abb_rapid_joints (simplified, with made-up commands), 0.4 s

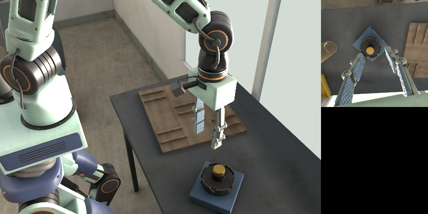R joints 44 21 12 113 -6 47 -40, 391 -244 243, 0 0 -100, -18 98 0, 56. Torso joints 349. Base. Camera 94 -702 800, 27 71 -65, 92 -39 -5
MoveAbsJ [44.0,20.9,11.8,112.7,-5.6,47.1,-39.6], v10, fine, tool0;
g_MoveTo 55.8;
Set_torso [348.8];
Set_base [0.0,0.0,0.0];

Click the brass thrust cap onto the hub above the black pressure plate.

Stop;
